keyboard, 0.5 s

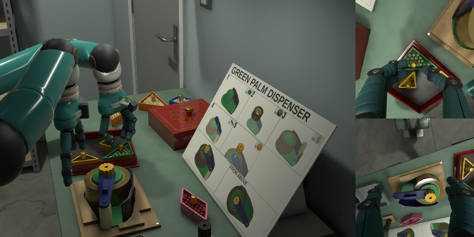R -236 464 788, 0 100 0, -8 0 100, 126, tips 0 -75 146, 12 74 147, -12 74 147. L -167 528 1008, 8 99 7, -63 10 -77, 30, tips 0 23 146, 12 -23 147, -12 -23 147. Base. Camera 603, 0 42 91, 100 1 0

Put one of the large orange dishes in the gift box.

L> a13 r21 w72 q6 middle 0 1 0
